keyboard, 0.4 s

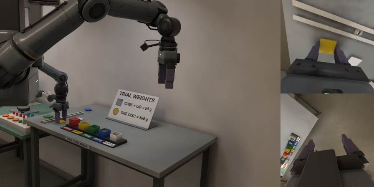R 104 176 1062, 0 100 0, 19 0 -98, 94. L -497 578 1791, 0 100 0, 52 0 85, 49. Base. Camera 595, 1 20 98, 100 -5 0

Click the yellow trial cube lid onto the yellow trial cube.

L> d11 r42 s8 x10
